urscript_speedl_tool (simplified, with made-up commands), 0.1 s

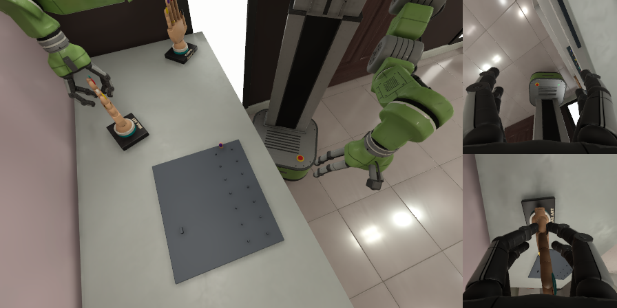R -413 475 471, 16 98 -13, 79 -5 61, 10, tips 19 -8 145, 18 18 147, -18 28 147, -18 -28 146. L 306 537 232, 0 100 0, -97 0 24, 126, tips 18 74 147, 18 -74 147, -18 -74 147, -18 74 147. Base. Camera 638, -1 87 48, 100 1 0

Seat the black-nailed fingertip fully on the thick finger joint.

right: speedl(in_tool([0.004, -0.014, 0.004, 0.13, -0.02, -0.03]), a=5)
right: rq_move(255)
right: set_thumb([0.000, 0.000, 0.000])
right: set_index([0.000, 0.000, 0.000])
right: set_middle([0.000, 0.000, 0.000])
right: set_ring([0.000, 0.000, 0.000])
left: speedl(in_tool([0.000, 0.000, 0.000, 0.00, 0.00, 0.00]), a=5)
left: rq_move(0)
left: set_thumb([0.000, 0.000, 0.000])
left: set_index([0.000, 0.000, 0.000])
left: set_middle([0.000, 0.000, 0.000])
left: set_ring([0.000, 0.000, 0.000])
set_base([0.000, 0.000, 0.00])
